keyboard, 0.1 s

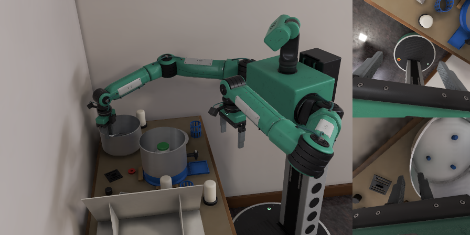R -397 993 1553, 0 100 0, 36 0 93, 26. L 158 791 1175, -1 100 0, -42 -1 91, 110. Base. Camera 1150, -3 51 86, 100 6 0

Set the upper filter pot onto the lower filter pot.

R> f12
